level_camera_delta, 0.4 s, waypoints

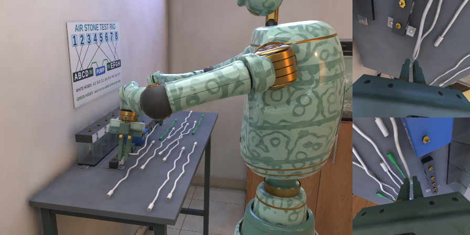R -79 439 1434, 0 94 34, -91 -14 38, 10. L -179 435 1031, -13 95 -28, 99 11 -11, 10. Base. Camera 1304, 0 28 96, 100 0 0

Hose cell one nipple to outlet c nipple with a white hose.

R505466470473527533490 L492451499542480511490
